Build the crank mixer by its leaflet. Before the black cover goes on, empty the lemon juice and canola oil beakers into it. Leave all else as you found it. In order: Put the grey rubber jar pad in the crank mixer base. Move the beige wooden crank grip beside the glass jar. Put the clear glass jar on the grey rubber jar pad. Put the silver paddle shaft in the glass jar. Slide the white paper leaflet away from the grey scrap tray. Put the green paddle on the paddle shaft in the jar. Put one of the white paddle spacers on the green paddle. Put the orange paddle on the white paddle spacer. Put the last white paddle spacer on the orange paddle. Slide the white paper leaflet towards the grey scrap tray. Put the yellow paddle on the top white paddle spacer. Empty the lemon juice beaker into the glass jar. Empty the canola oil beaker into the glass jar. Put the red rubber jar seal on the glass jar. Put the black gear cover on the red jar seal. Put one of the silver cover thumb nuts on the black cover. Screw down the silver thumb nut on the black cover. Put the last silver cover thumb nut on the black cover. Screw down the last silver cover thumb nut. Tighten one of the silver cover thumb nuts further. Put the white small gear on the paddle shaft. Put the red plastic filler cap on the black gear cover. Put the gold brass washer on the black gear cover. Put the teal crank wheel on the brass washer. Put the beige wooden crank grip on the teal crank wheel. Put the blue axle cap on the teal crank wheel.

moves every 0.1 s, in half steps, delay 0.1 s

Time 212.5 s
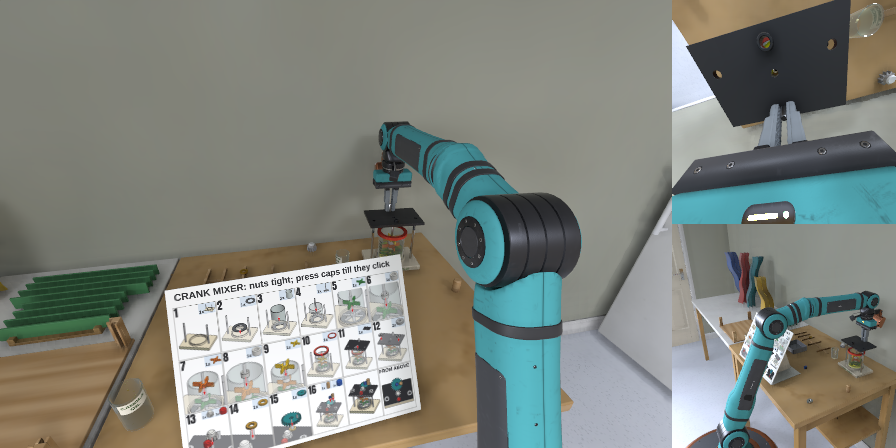C528 R543606475500600500401500489009

R500530498
R500532498
R500536498
R500540498
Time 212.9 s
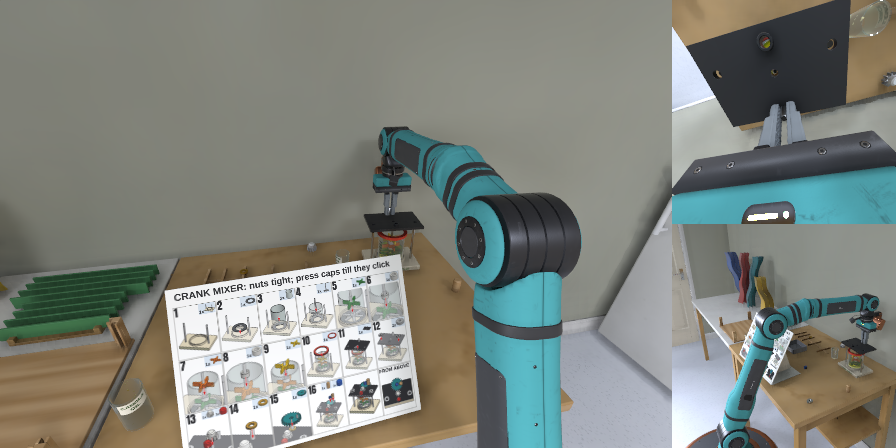C528 R543610475500600500401500489009

R502534498
hold
hold
hold
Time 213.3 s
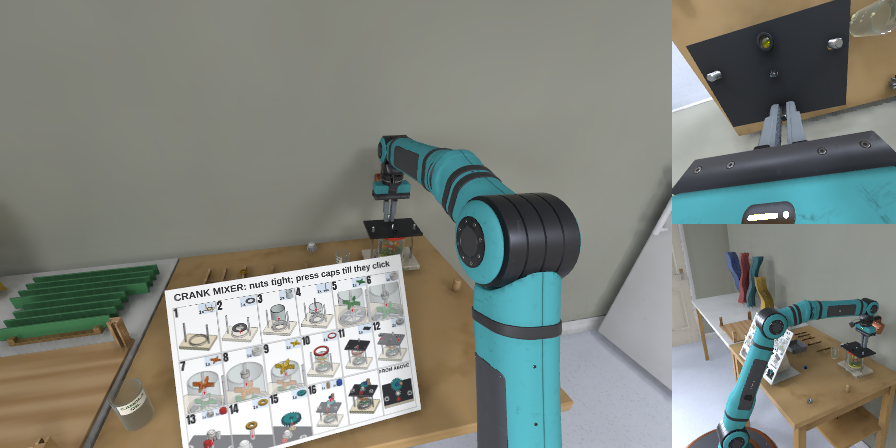C528 R543616475500600500401500489009

hold
hold
hold
hold
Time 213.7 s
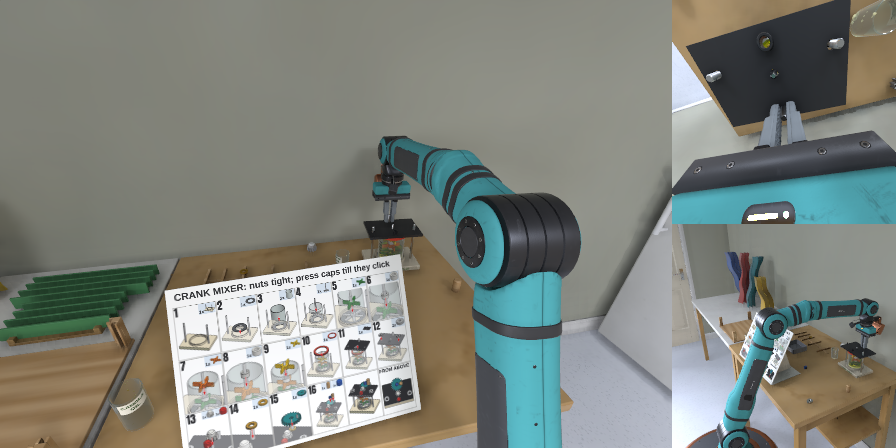C528 R543616475500600500401500489009

hold
hold
R500498498500500500519
hold
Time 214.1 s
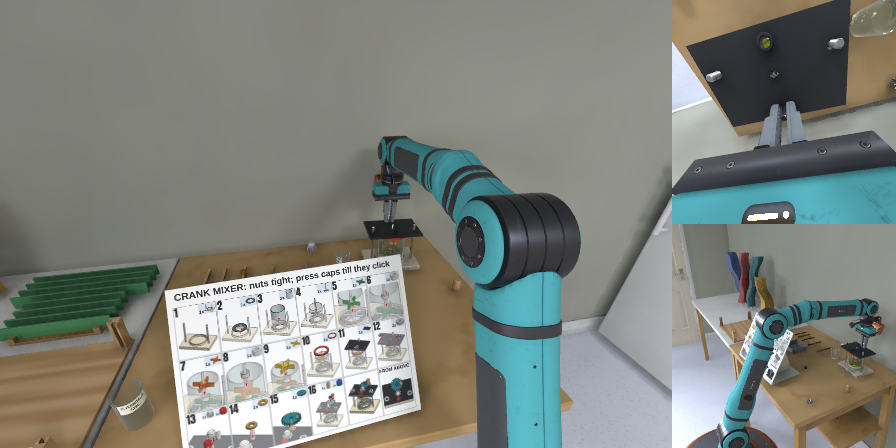C528 R543616475500600500401500489009

hold
hold
hold
hold
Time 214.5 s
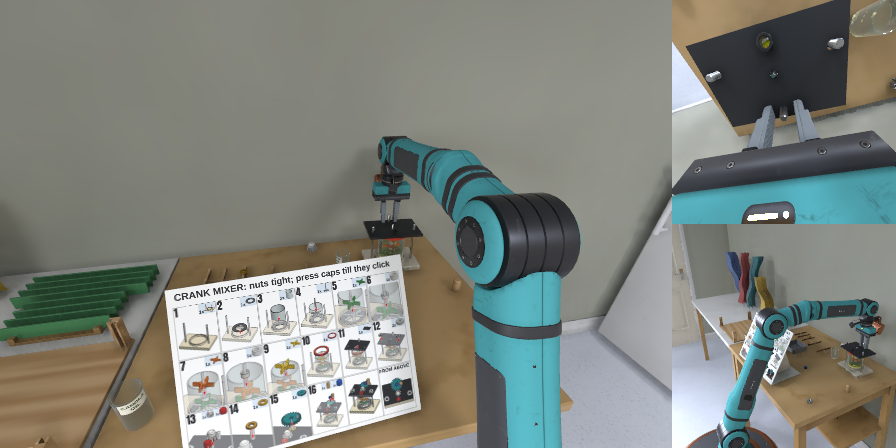C528 R543616475500600500401500489028

hold
hold
hold
R500472498
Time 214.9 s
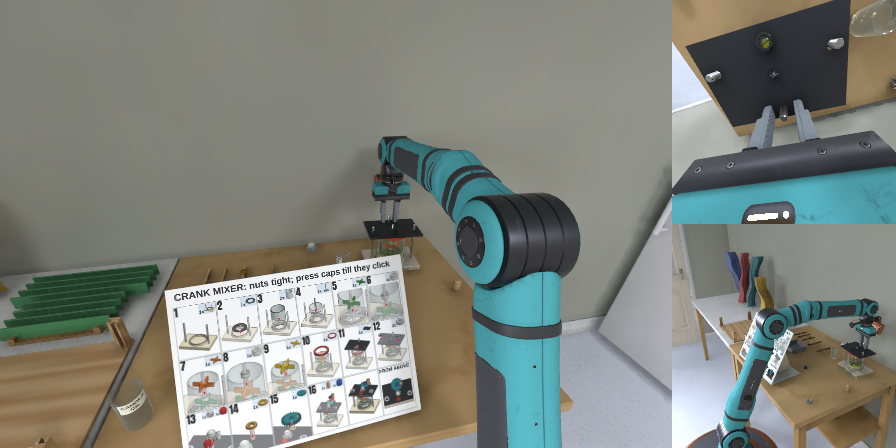C528 R543616475500600500401500489028

R502446496
R505428490
R510424479
R521438454
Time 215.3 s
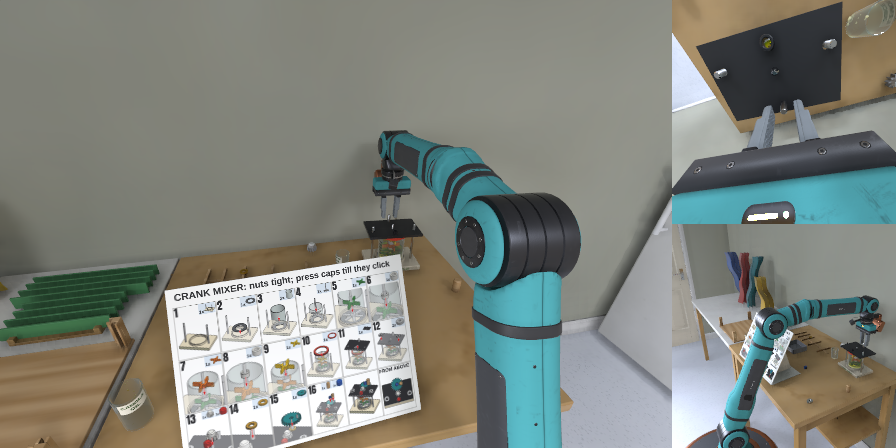C528 R543609474500600500401500489028

R532452427
R545470396
R556486375500500500518
R561504366
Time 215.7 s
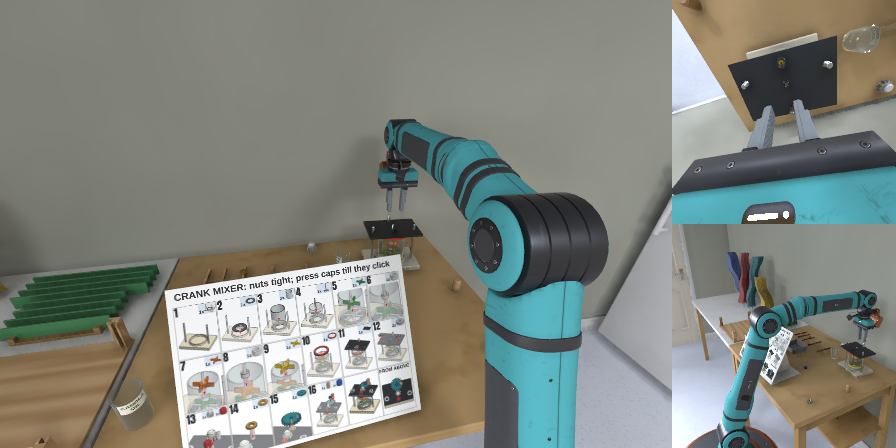C528 R547603466500600500401500489028

R563516360
R561524360
R562528360
R561534362
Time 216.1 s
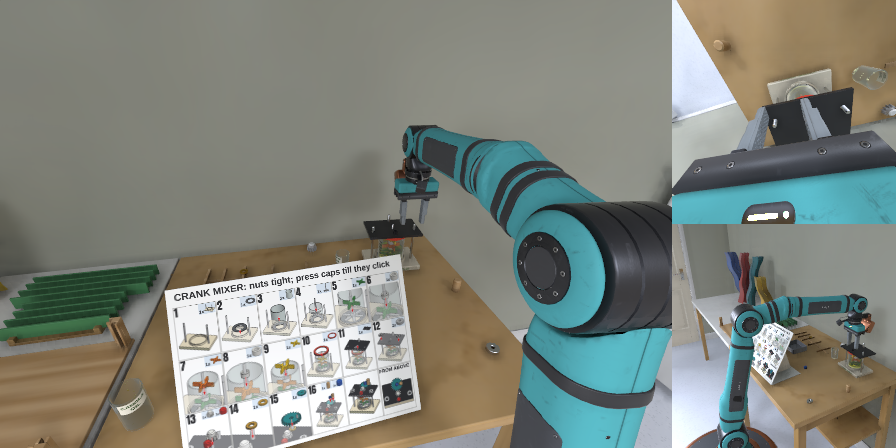C528 R556604445500600500401500489046

R561538362
R561542364
R559542364
R559546364
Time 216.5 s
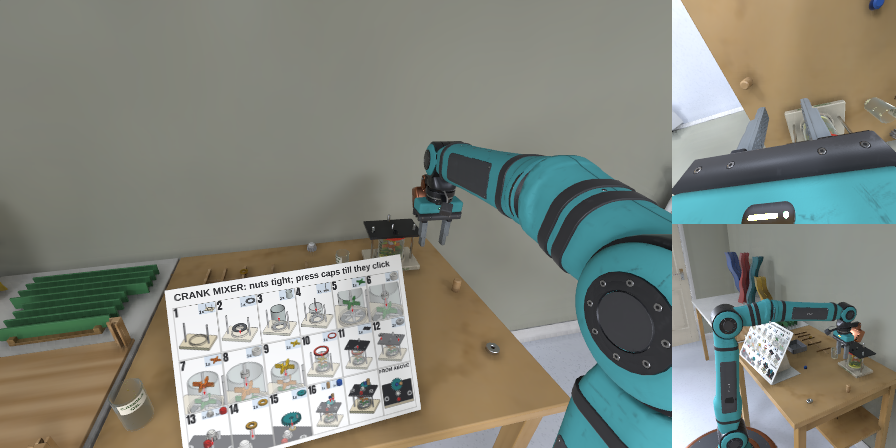C528 R566610425500600500401500489046

R559548366
R559552366
R559554368
R556558369
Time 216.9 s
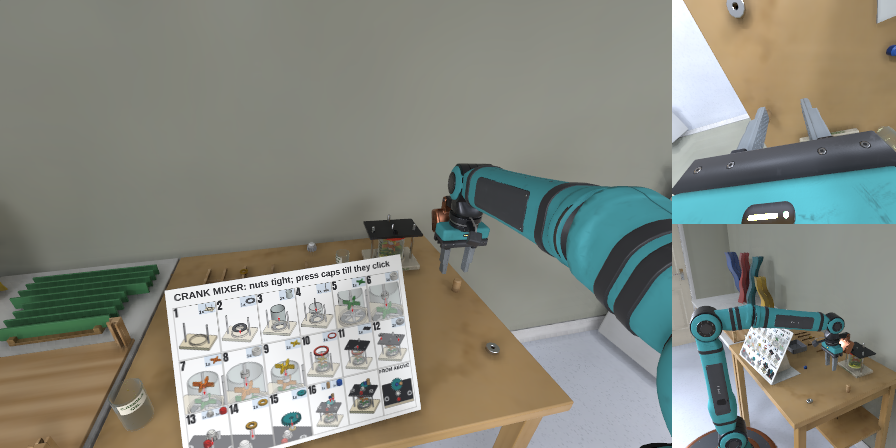C528 R575618404500600500401500489046

R556562371
R554568375
R551570383
R541568404
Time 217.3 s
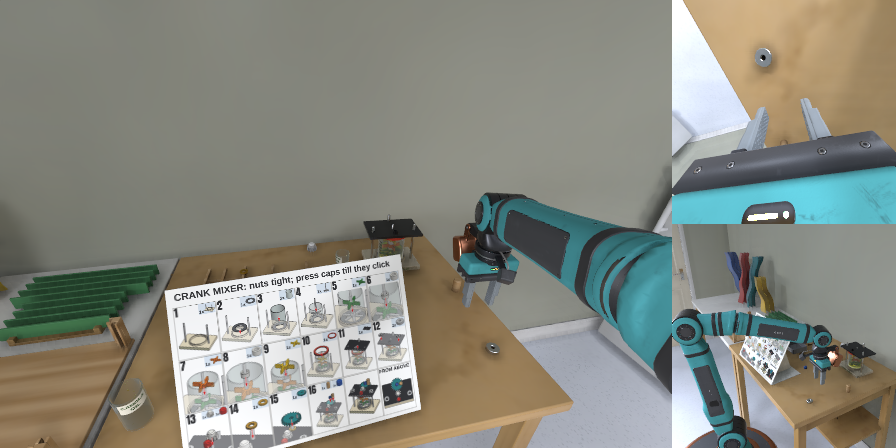C528 R585629382500600500401500489046

R530562429
R517544458
hold
hold
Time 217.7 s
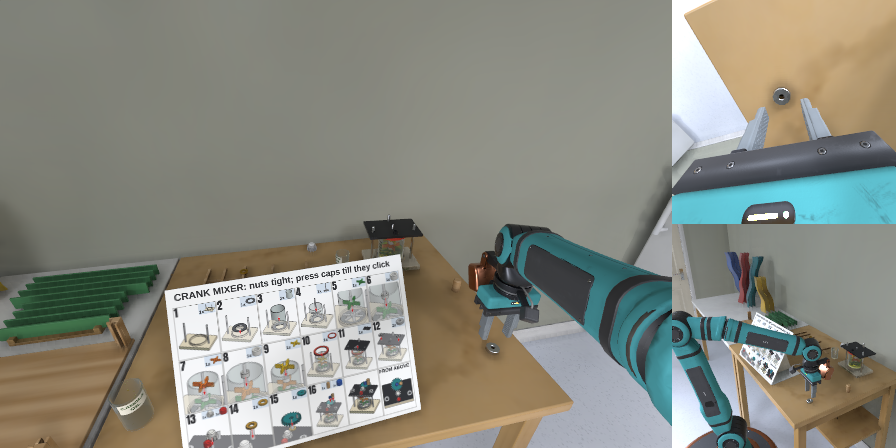C528 R589637372500600500401500489046

hold
hold
hold
hold
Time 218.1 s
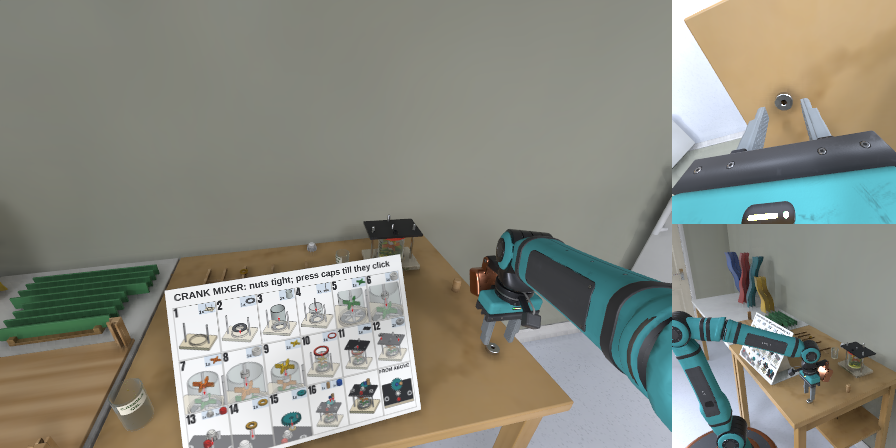C528 R589639371500600500401500489046

hold
hold
R498500500
hold
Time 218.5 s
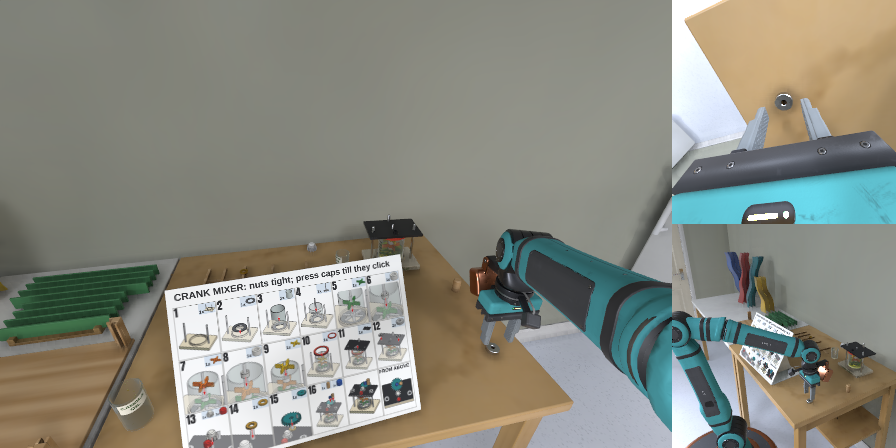C528 R589639371500600500401500489046

hold
hold
hold
hold
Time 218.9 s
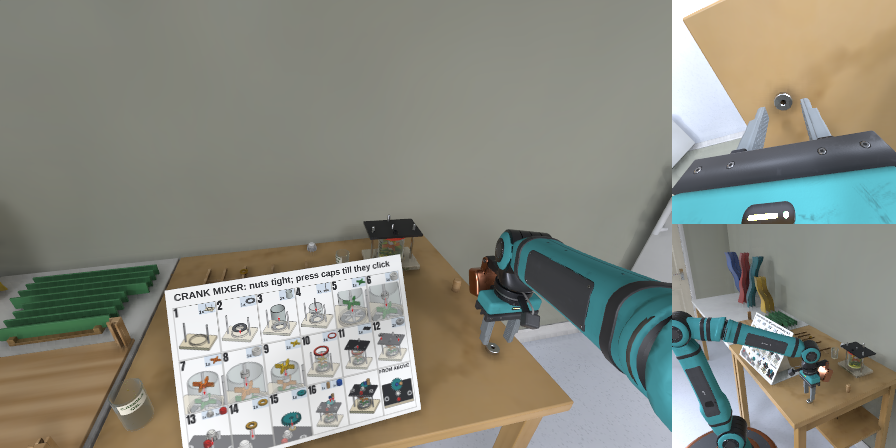C528 R589639371500600500401500489046

hold
hold
hold
hold
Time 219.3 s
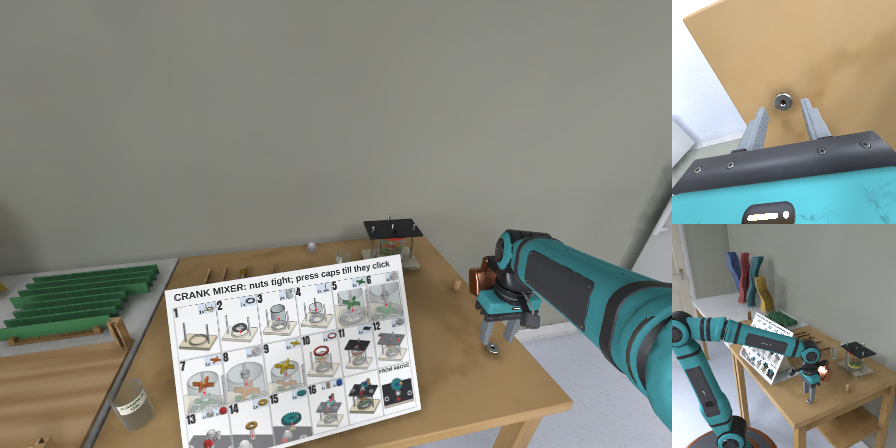C528 R589639371500600500401500489046

hold
hold
hold
hold
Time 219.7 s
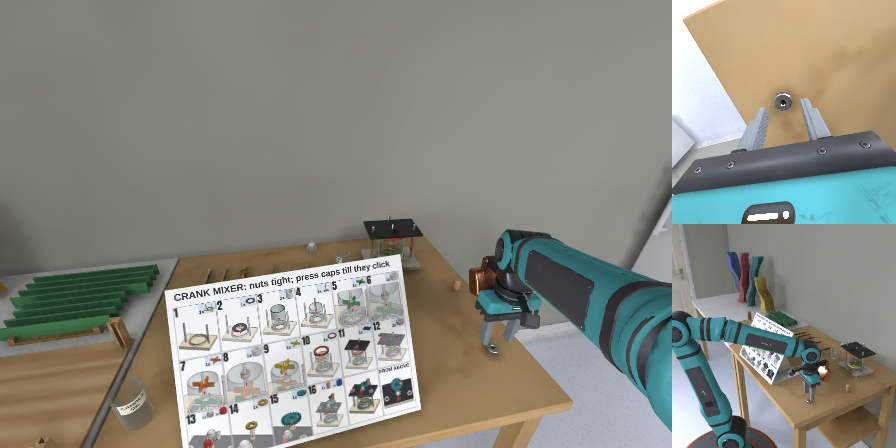C528 R589639371500600500401500489046

hold
hold
hold
hold
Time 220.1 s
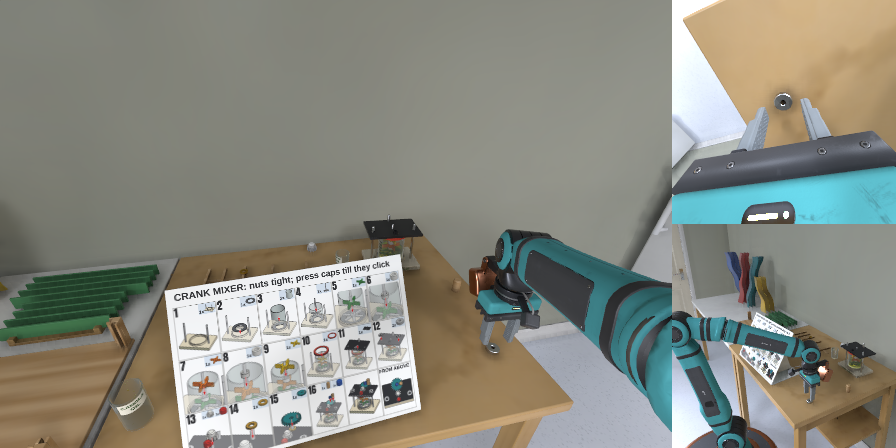C528 R589639371500600500401500489046

hold
R502516500
R502534502
R502548502
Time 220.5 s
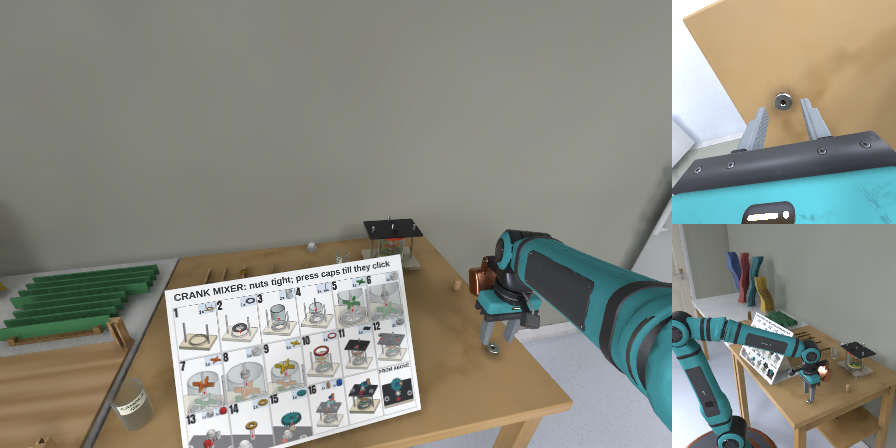C528 R589639371500600500401500489046

R502550500
R500536498
R500520498
hold
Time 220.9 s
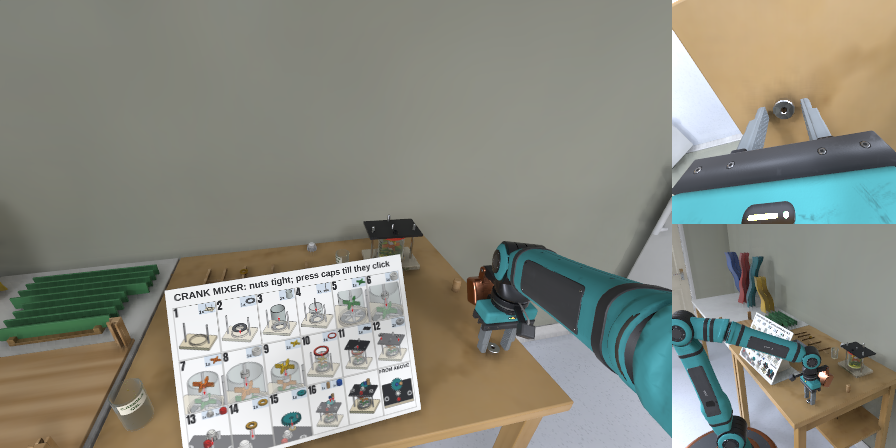C528 R590647372500600500401500489046

hold
hold
R500498498500500500460
R500498498500500500460
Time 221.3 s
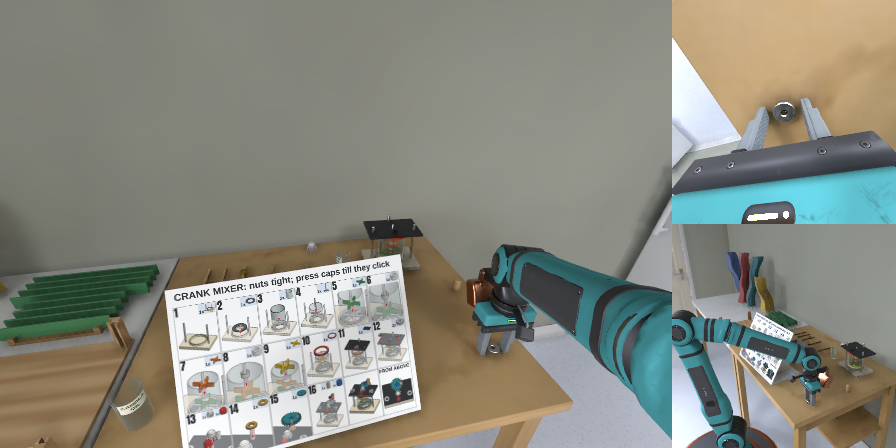C528 R590648372500600500401500489046

R500498498500500500469
hold
R500488498
R500472498
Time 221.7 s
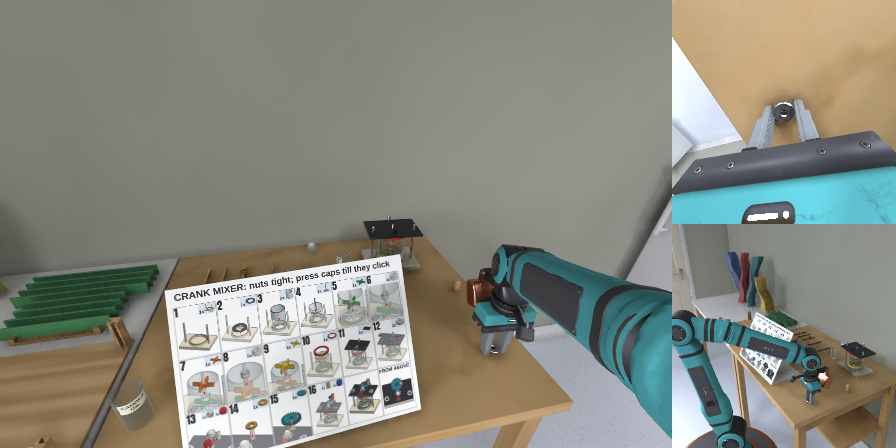C528 R590648372500600500401500489029

R500452498
R498432500
R498426500
R498430498
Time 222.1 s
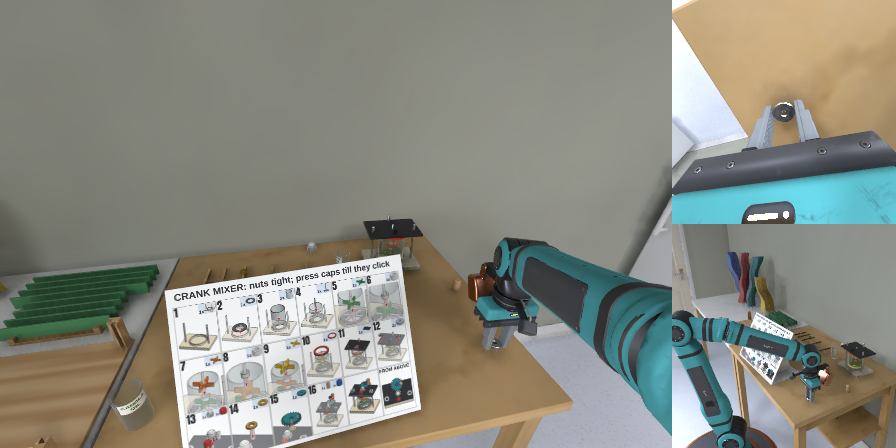C528 R590642372500600500401500489029

R500446498
R500466498
hold
hold
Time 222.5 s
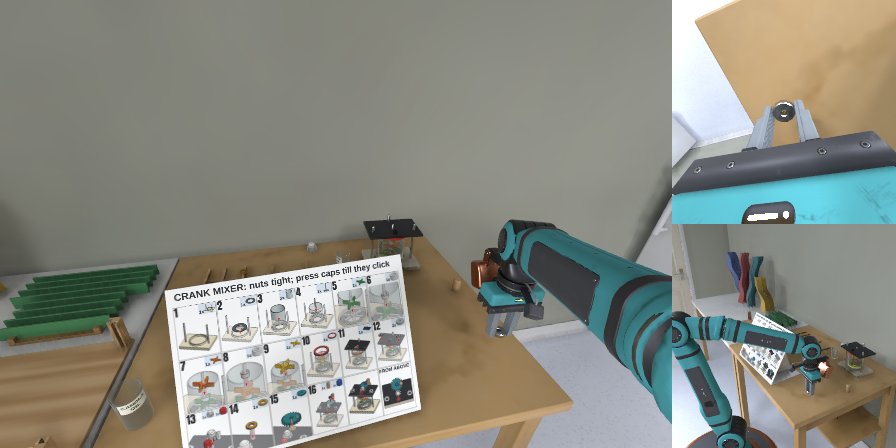C528 R590633372500600500401500489029

hold
hold
hold
hold
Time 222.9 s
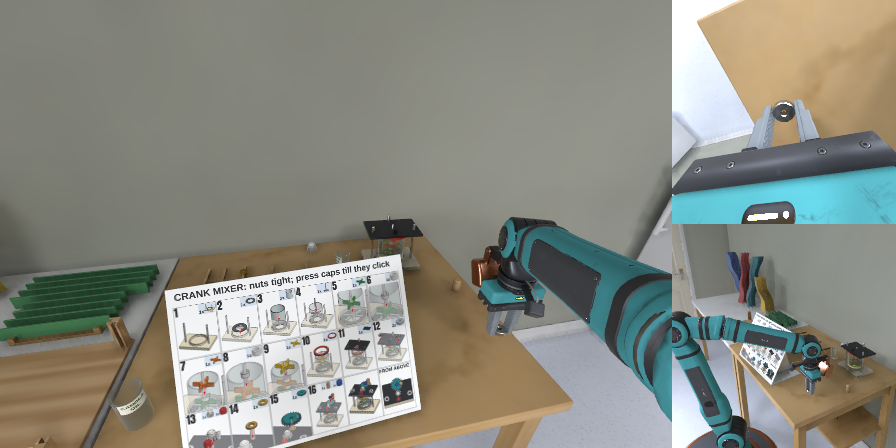C528 R590632372500600500401500489029

hold
hold
hold
hold
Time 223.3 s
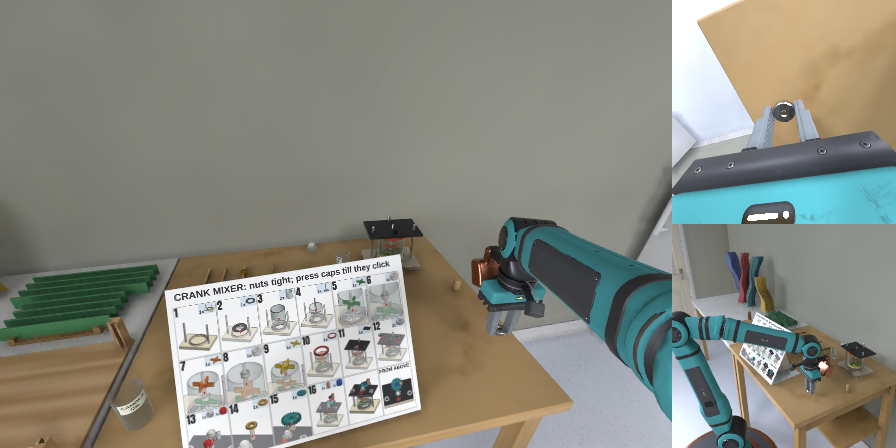C528 R590632372500600500401500489029

R495486513500488500500
R491474531500472500500
R481458562500448500500
R472450587500426502500
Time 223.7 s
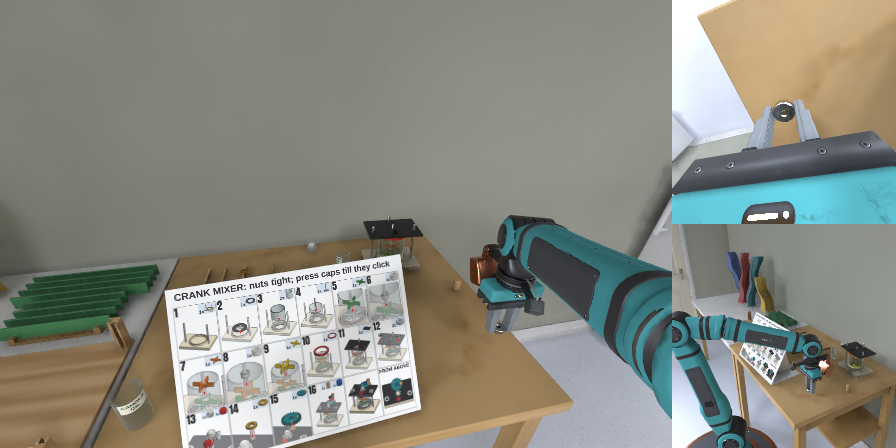C528 R589631373500600500401500484029

R466446605500410502500
R462446614501402503500
R462446617502398501500
R461448618502396501500
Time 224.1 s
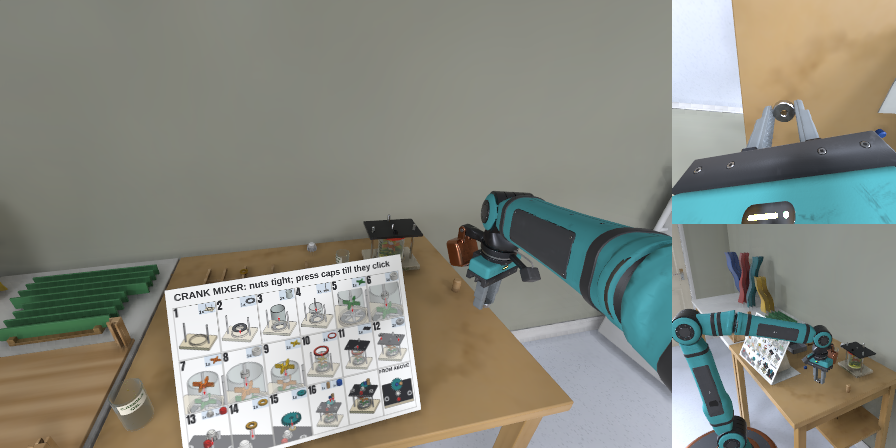C528 R584623390500600499420500440029

R462450620502396501500
R460454622500396500500
R460456622500396500500
R459456621500396500500
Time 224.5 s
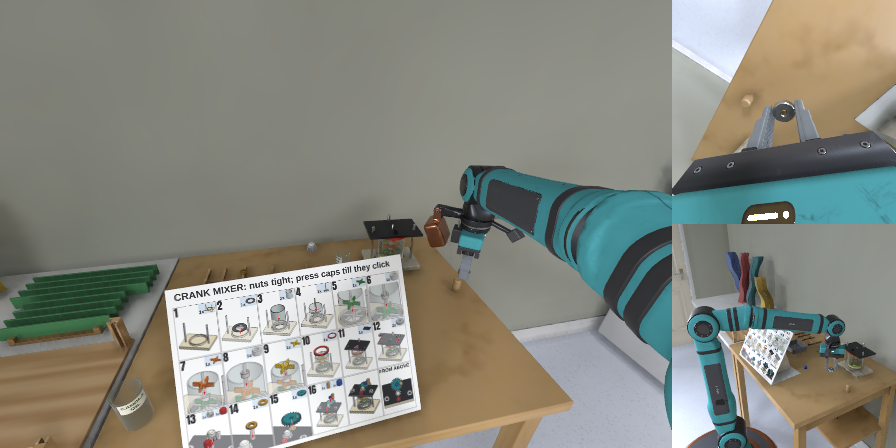C528 R578615409500600500464500407029

R459458619501396502500
R461458620500394502500
R461462621500394502500
R461464620500394500500
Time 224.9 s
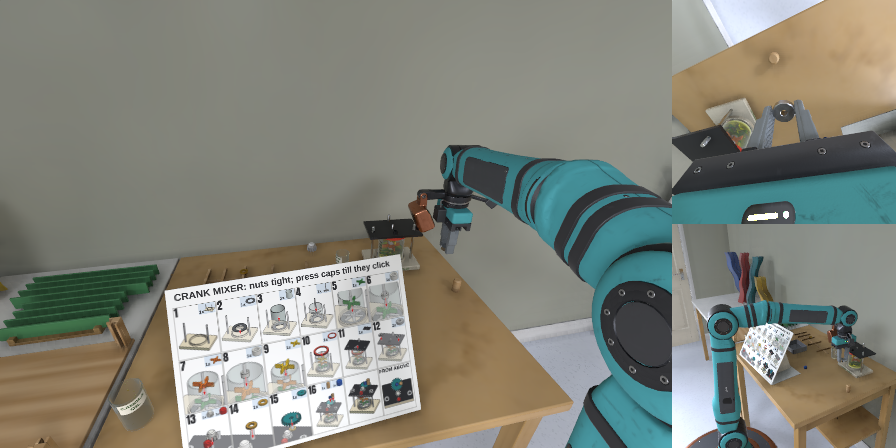C528 R573610425500600500512500401029

R462468620502396501500
R461472618502396501500
R462478617502398501500
R463488609500404500500
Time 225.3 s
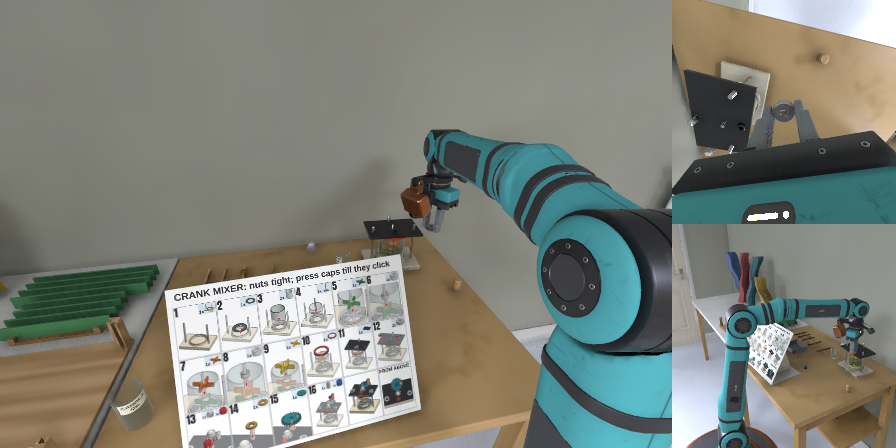C528 R567605444500600500563500422029

R470502588500422500500
R480514564502444499500
R488514536502468499500
hold
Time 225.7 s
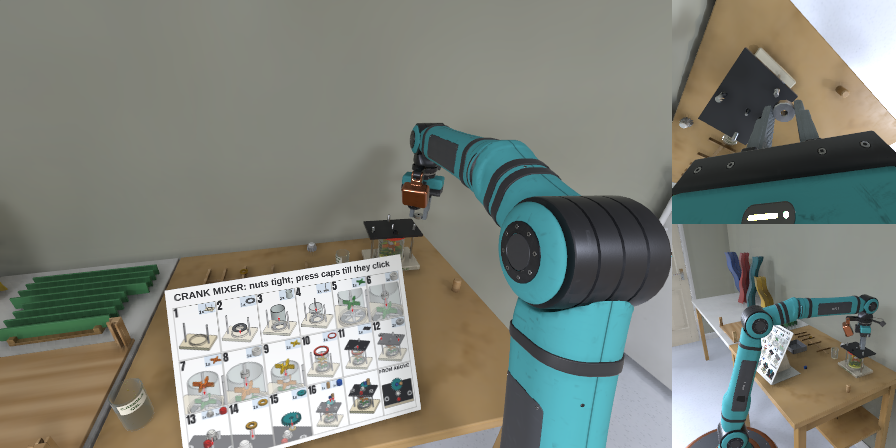C528 R562605459500600499590500457029

hold
hold
hold
hold
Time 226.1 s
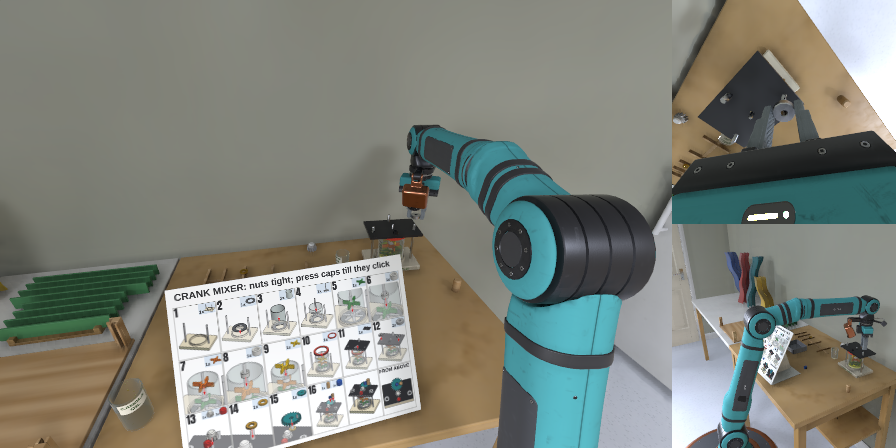C528 R561606461500600500593500463029

hold
hold
hold
hold
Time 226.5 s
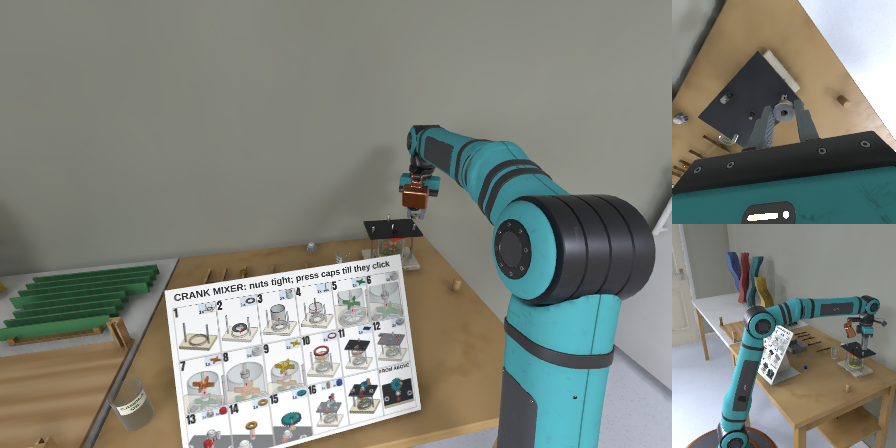C528 R561606461500600500593500463029

hold
hold
hold
hold
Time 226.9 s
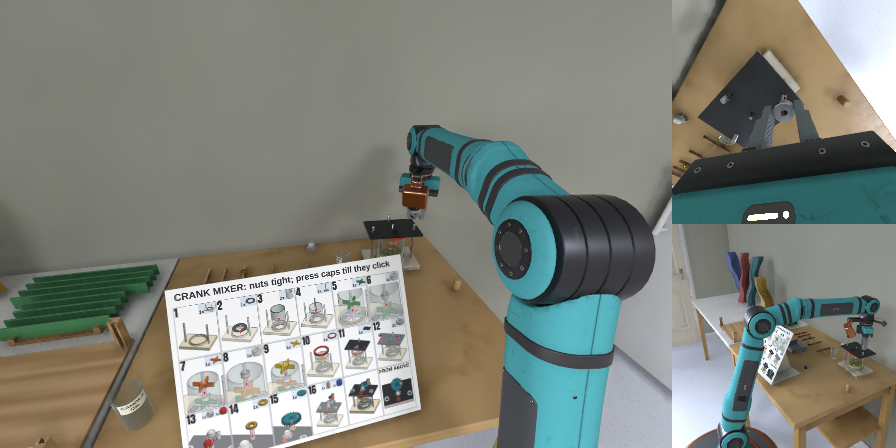C528 R561606461500600500593500463029

hold
R501514497
R502528499
R502536499
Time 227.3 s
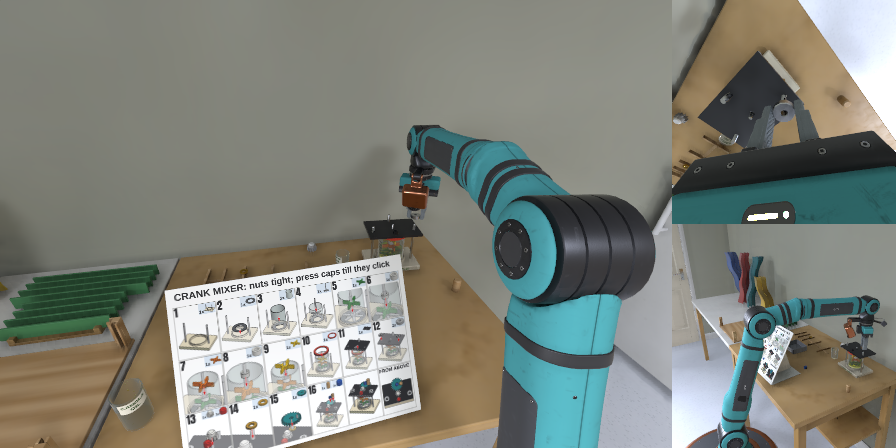C528 R561606461500600500593500463029

R500534500
R499530498
R499528498
R501520497
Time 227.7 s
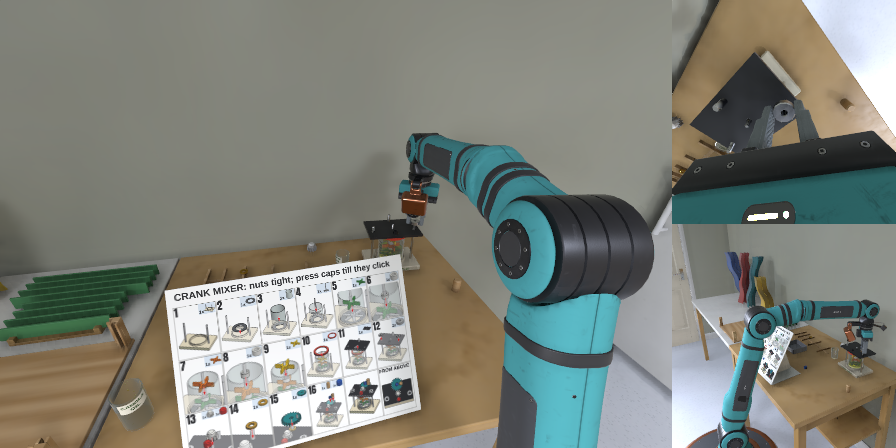C528 R561612461500600500593500463029

hold
hold
hold
hold
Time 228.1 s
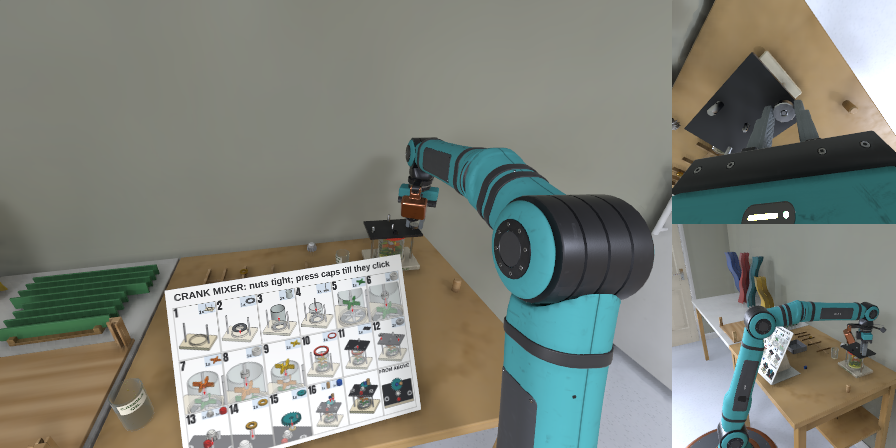C528 R561614461500600500593500463029

hold
hold
hold
hold
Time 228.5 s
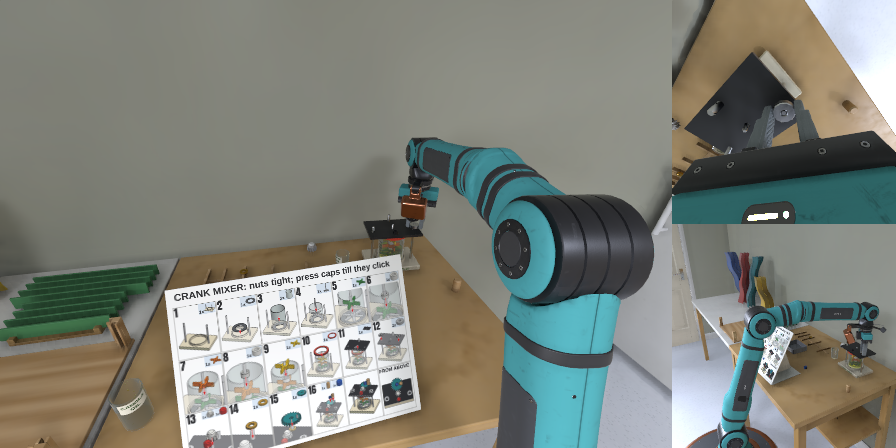C528 R561614461500600500593500463029

R501500497500544500500
R501500497500588500500
R501500497500628500500
R501500497500644500500
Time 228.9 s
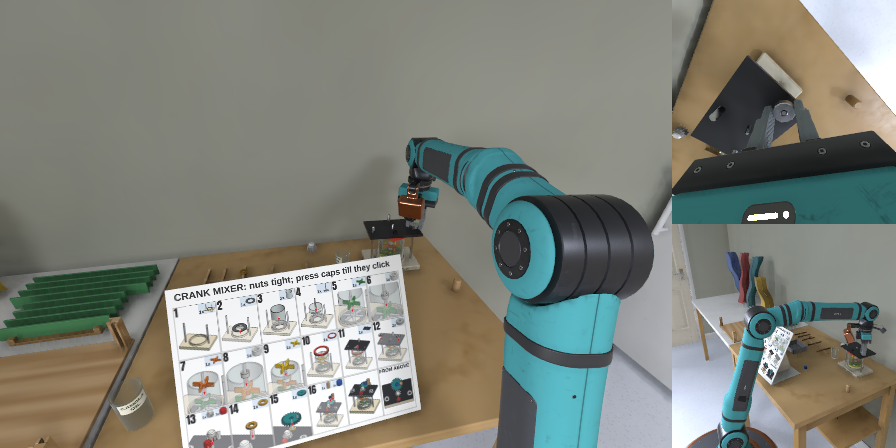C528 R561614461500600500586500449029

R500500497500650500500
R501500498500652500500
R501500498500652500500
R501500498500654500500
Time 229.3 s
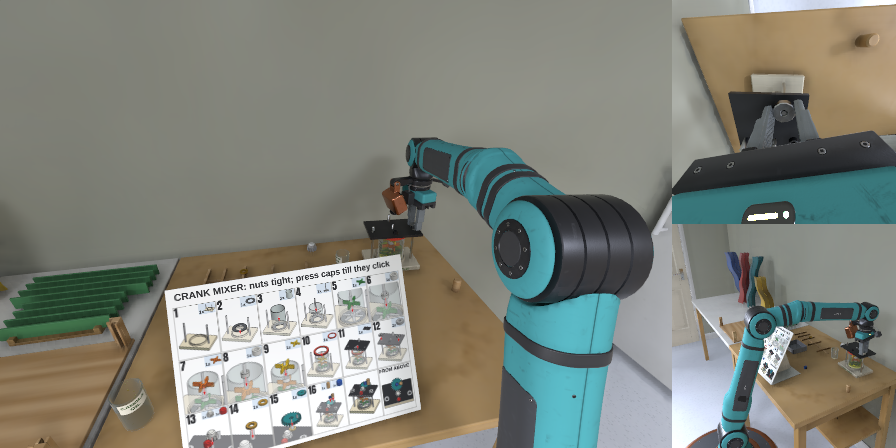C528 R561614461500600500527500404029

R500500498500654500500
R500500498502654500500
R501500497502652499500
R501500497500652500500
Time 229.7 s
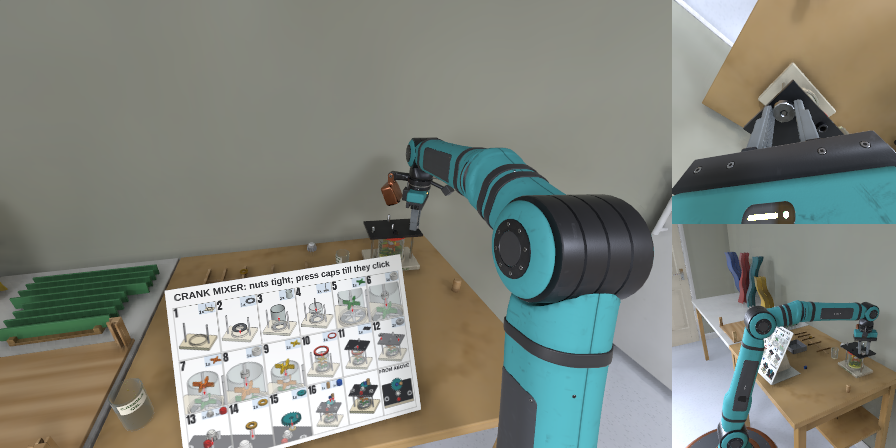C528 R561614461500600500440500420029

R500500497500652500500
R500500497500654500500
R499500497501654498500
R500500498500654500500
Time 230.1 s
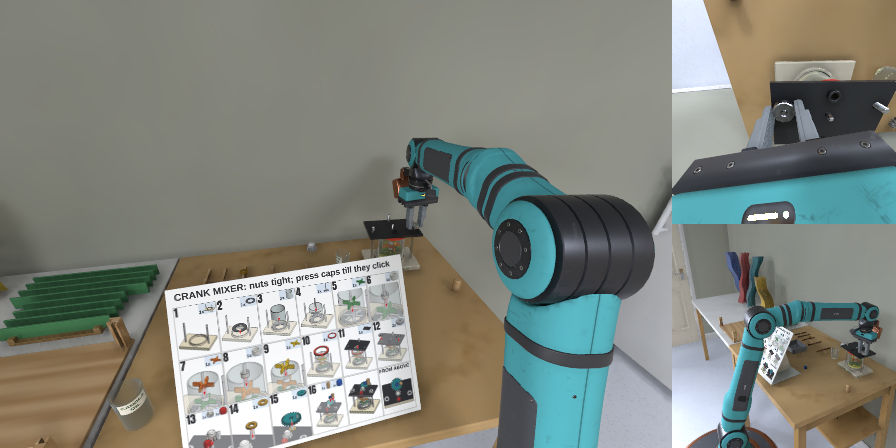C528 R561614461500600500403500477029

R500500498500652500500
R500500498500652500500
R499502498499652498500
R499502498499652498500
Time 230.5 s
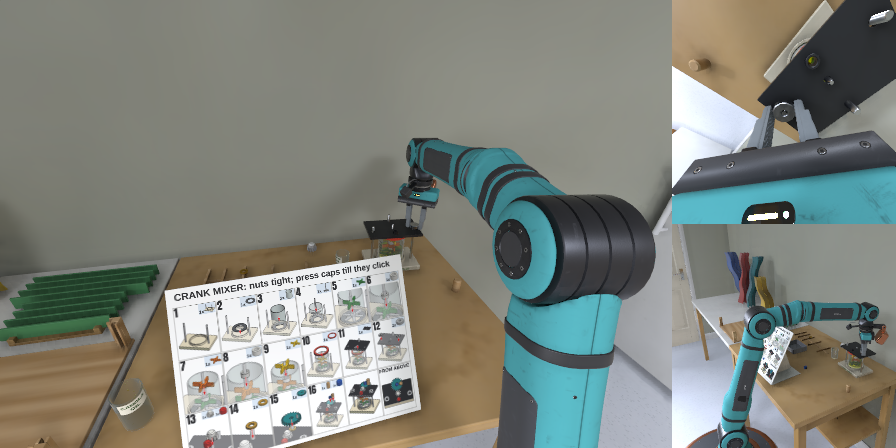C528 R561614461499600500416499554029

R499502499500654500500
R501502498500654500500
R501502498500654500500
R500502498498652500500
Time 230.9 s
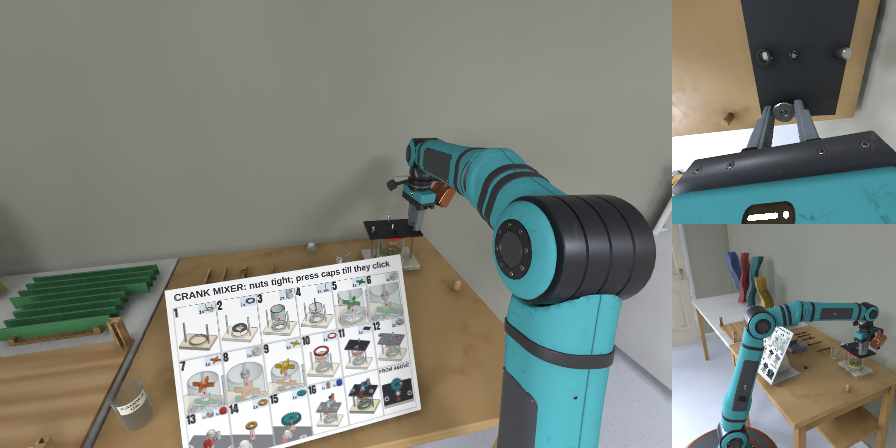C528 R561615461500600500491499600029

R500502498500652500500
R500502498500652500500
R502502499500652500500
R502502499498622501500
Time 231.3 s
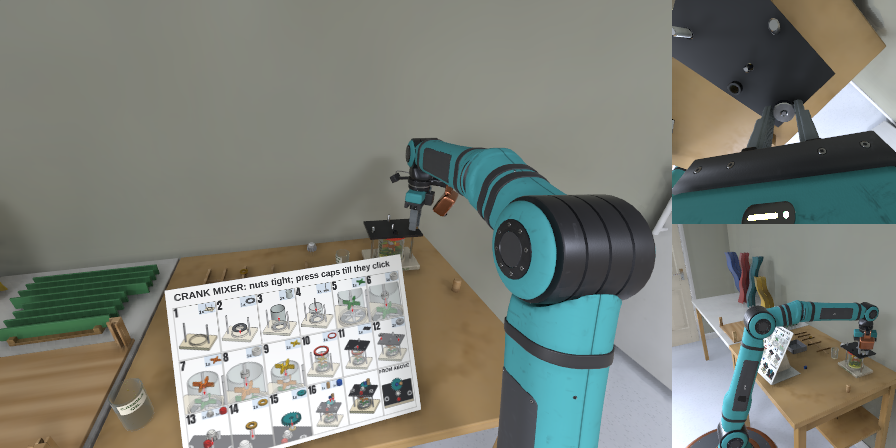C528 R561615461500600501558500582029

R501500499499578501500
hold
hold
hold
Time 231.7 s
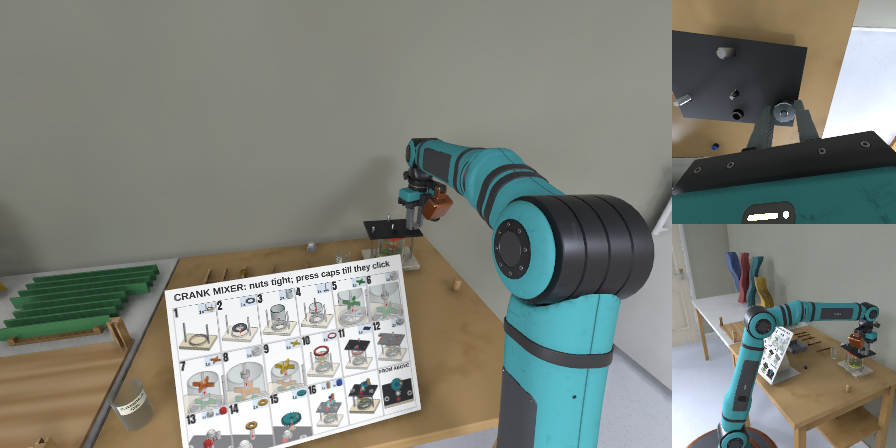C528 R561615461500600500591500541029

hold
hold
R501502498500500500515
R501502498500500500508
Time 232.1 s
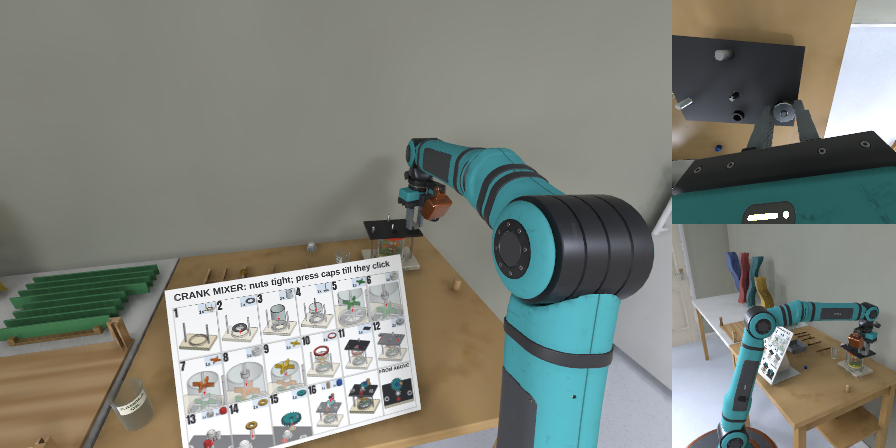C528 R561615461500600500591500540029

R501500498500498500500
R499496497500468500500
R499496497500424500500
R499496497500384500500
